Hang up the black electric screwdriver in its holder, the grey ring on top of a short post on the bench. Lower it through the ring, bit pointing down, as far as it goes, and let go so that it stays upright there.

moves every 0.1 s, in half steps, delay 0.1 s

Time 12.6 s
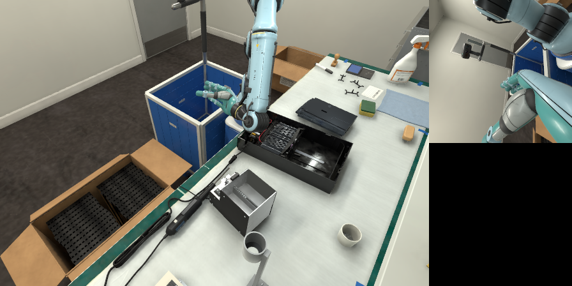C546 R489640461405483528521532592114t518487647i525624648m505625649r485625645l467623622e546562486

hold
R498500495495498502500t500503501i500496501m500496500r500496500l500497501
R498498487486494504500t500507501i500493501m500493500r500493500l500495503
R496498475473488508500t500510501i500491500m500490500r500490500l500493504
R495496463458484511500t500511500i500491500m500490500r500490500
R492496448442478514500t500510500i500490500m500489500r500490500l501494503
R490494435431474514500t500510500i500490500m500489500r500490500l500494502
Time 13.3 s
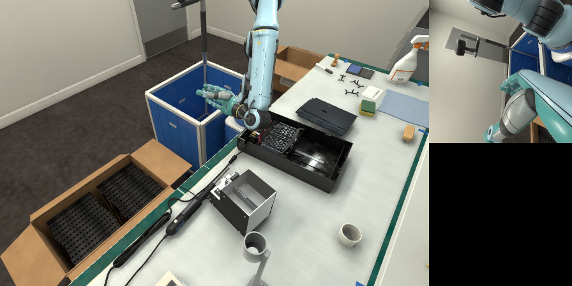C546 R488639455404482524512551585091t518501648i525610649m505611649r485611645l467614627e547560490

R489494425423472515500t500510500i500489500m500489500r500489500l500493503
R487494420417470514500t500501500i500501500m500499500r500494500l500493502
R487494415414472512500t500512500i500495500m500497500r500495500l500492501
R488494414413472509500t500499500i500498500r500499500l500497500
R486494413413472505500t500502500m500495500r500497500l500497500
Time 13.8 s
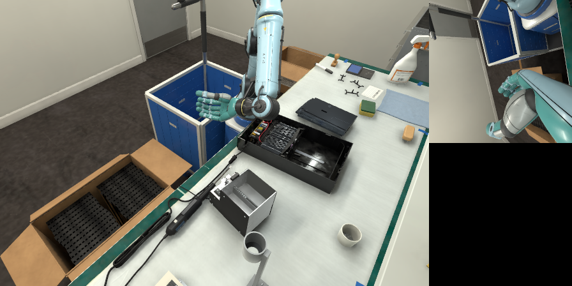C546 R486638441403483516493586550072t518513648i525602649m505603649r485601645l467602630e549558500

R486494413413472500500t500501500i500499500m500499500
R486494410412470495500t501519498i500491499m500496499
R486496408412470490500t500499500i500499500m500498500
R486496408415470485500t500499500i500499500m500499500
R486498408416470479500t499492500i500503500
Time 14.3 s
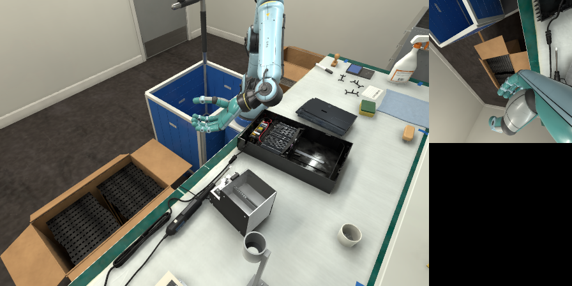C546 R483638420400492505491598483064t518516648i525597649m505598649r485599645l467601630e550556511

R484498409417470473500t500498500
R484500409420468467500
R483502411425468459500
R483504411427466453500
R482506412438466448500
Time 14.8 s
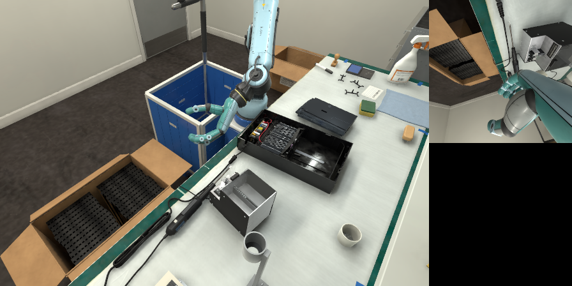C546 R480639401402513484520573435066t518514648i525598649m505598649r485599645l467601630e550556520

R482506420446466445500
R482510424457468442500
R480514425465468435500e474506461
R476520419471466427500
R474524415482466420500
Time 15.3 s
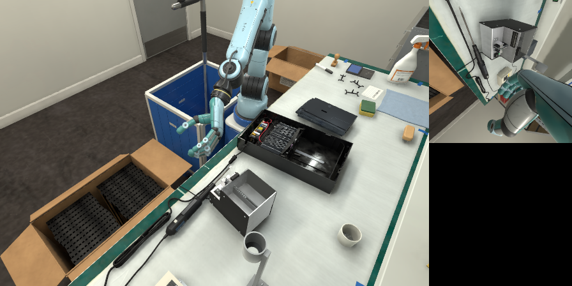C546 R477642383420541457558534426066t518514648i525598649m505598649r485599645l467601630e547556515

R472528414494468415500
R469536415509472414500
R467548415522476414500
R467564414534480418500
R467578414539484425500
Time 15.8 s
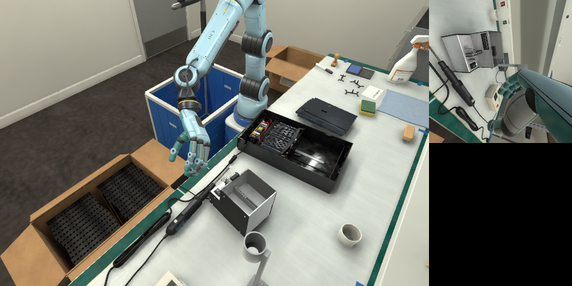C546 R474651364465579449579496439066t518514648i525598649m505598649r485599645l467601630e527562490

R473592424533490445500
R479596438525494463500
R487586457
R493572471
R497550485
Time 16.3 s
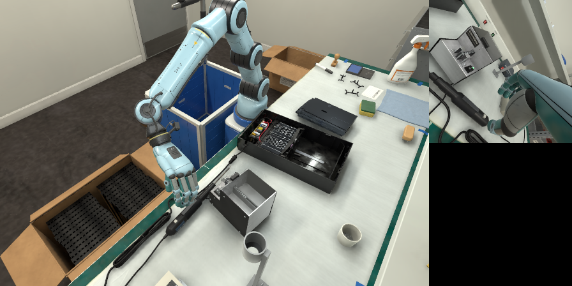C546 R471669353490592463579485441066t518514648i525598649m505598649r485599645l467601630e510576469

R498532492
hold
hold
hold
hold
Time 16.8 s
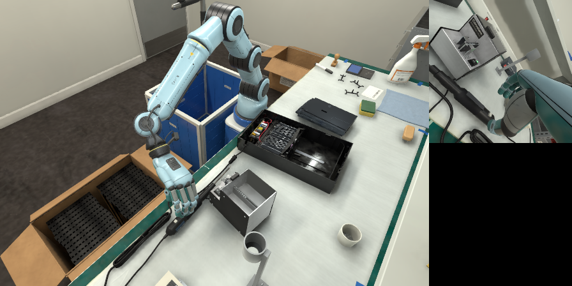C546 R471673352490592463579485441066t518514648i525598649m505598649r485599645l467601630e509578467

R498516495t500503500i500496500m500497500r500497500l500497500
R498534487t500507500i500493500m500493500r500493500l500493500
R496558482t500505500i500495500m500490500r500495500l500496500
R496570482t500504500i500495500m500495500r500495500l500496500
R494576485t500504500i500495500m500496500r500495500l500496500
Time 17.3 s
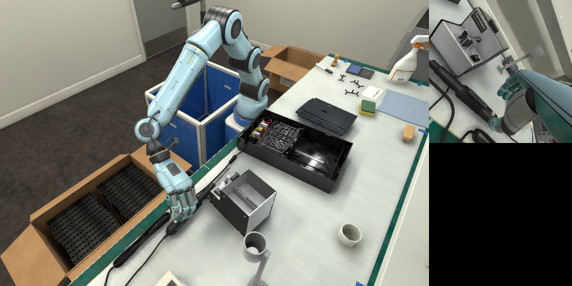C546 R470682349490592463579485441053t518520648i525591649m505589649r485592645l467594630e506581463

R497574489l500496500
R498562492i500499500m500499500
R499548493t501511498i500495499m500496499l500499500
R498536495t501500500i500499500m500499500
R497524496t500496500i500501500m500501500
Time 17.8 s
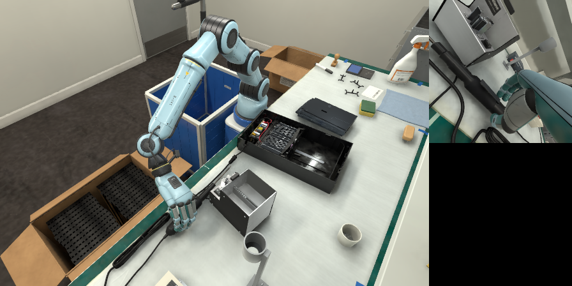C546 R470692348490592463579485441039t518529647i525585649m505586648r485588645l467591630e503586459

R499510497m500502501
hold
Rt500497501
Rt499496501
hold
Rt499495501
Rt500501501i500497501m500496500r500496500l500497500
Rt500503500i500496500m500494499r500495500l500495500
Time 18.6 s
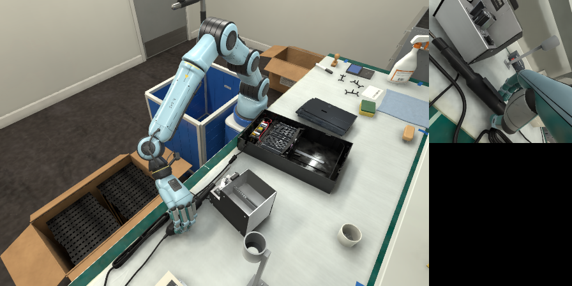C546 R470693347490592463579485441044t518526648i525588649m505587649r485587645l467590630e503586458

Rt500504500i500495500m500494500r500495500l500495500
R500506500t500504500i500494500m500495500r500495500l500495500
Rt500504500m500495500r500495500l500495500
Rt500504500i500495500m500499500r500495500l500495500
Rt501500500i500494500r500495500l500495500
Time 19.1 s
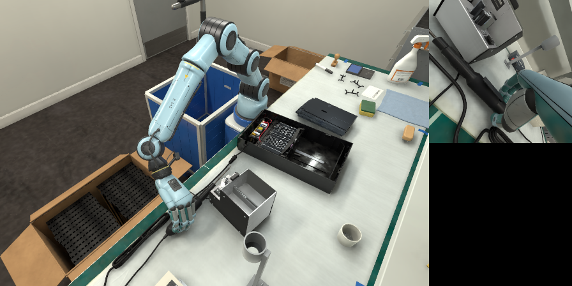C546 R470693347490592463579485441033t517529648i525580649m505580649r485579645l467582630e503586458

Rt501501500i500499500m500499500r500495500l500494500
Rt502517496i500492497m500494498
Rt504533489i499484494m500490496
Rt506543482i499478492m500488495r500494498
Rt505541483r500493498
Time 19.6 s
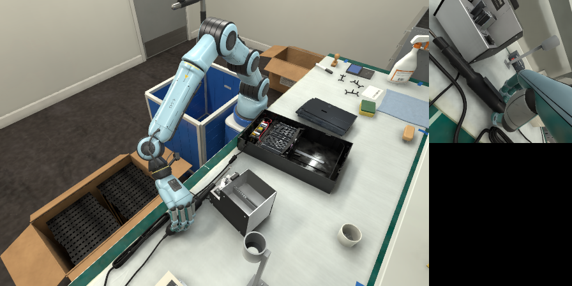C546 R470693347490592462579485441029t517532647i524579649m504579649r485575645l467576630e503587458

R500496500t505541483i500477492m501487495
R499482502m501487496
R499460502i499476492
R500430500t503537486i499479493m500489496
R502400501497500501500t503541483i499476492m500488496
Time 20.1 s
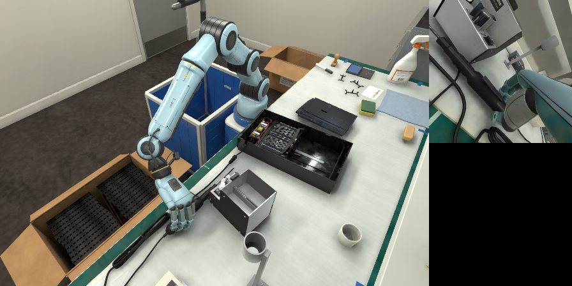C546 R470691347490592462579485441029t519532648i525579649m505578649r485573644l467576630e504585460

R504374502493500505500t502541483r501496499
R504360502489500508500t501541483m501489496
R506354501485500510500
R509356500483500514500
R513354498480498516500
